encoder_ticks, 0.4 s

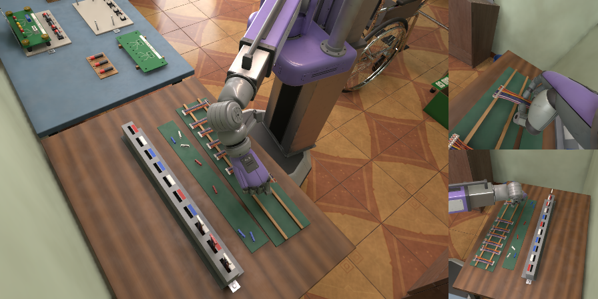R joints -42 86 86 36 -73 -59, 408 483 870, -16 -2 -99, -13 99 0, 0, tips 18 33 104, 19 61 104, 7 34 82, -8 30 73, -18 32 66. Torso joints 607. Base. Camera 707 788 1593, -30 -50 -81, -90 43 7
1570,3025,86,2463,1215,1373,0,18,33,104,19,61,104,7,34,82,-8,30,73,-18,32,66,607,0,0,2048

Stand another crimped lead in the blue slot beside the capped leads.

1565,3075,62,2374,1314,1293,0,18,34,103,19,60,104,7,34,82,-8,30,73,-17,32,66,607,0,0,2048
